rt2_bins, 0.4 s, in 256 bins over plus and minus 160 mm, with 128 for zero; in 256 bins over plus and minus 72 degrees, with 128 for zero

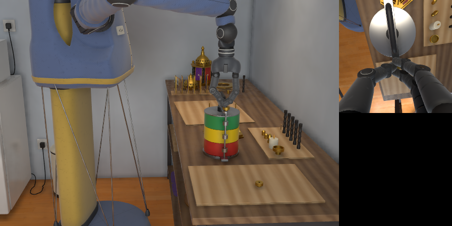R 680 -430 246, 1 -1 -100, 100 2 1, 0, tips 0 -7 176, 15 1 176, -15 0 176. Base. Camera 753 -2024 677, -17 94 -29, 98 18 0

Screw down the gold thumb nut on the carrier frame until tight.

0 129 130 135 128 128 90 255 128 128 128 128 128 128 128 128 128 128 128 128
